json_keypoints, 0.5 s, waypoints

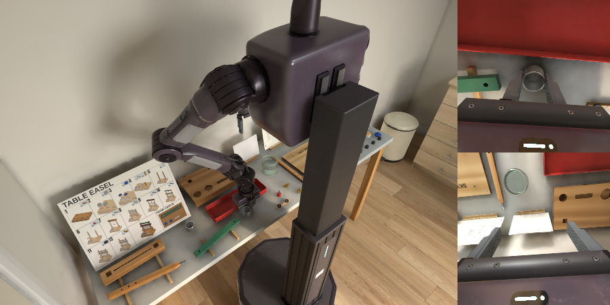R 368 -74 1032, 0 0 -100, 0 100 0, 110. L 163 121 783, 0 1 -100, -1 -100 -1, 36. Base. Camera -460 570 1797, 64 -39 -66, -57 -82 -7
{"right": {"points": [367.8, -73.9, 1152.1, 367.5, -139.0, 1032.2, 367.5, -9.0, 1032.0]}, "left": {"points": [163.4, 120.1, 902.6, 163.0, 93.0, 782.4, 163.5, 148.7, 782.8]}, "base": [0.0, 0.0, 0.000]}

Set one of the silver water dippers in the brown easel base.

{"right": {"points": [367.8, -73.9, 1152.0, 367.7, -139.0, 1032.1, 367.7, -9.0, 1032.0]}, "left": {"points": [165.1, 120.0, 924.1, 164.8, 110.0, 804.1, 165.0, 131.5, 804.2]}}
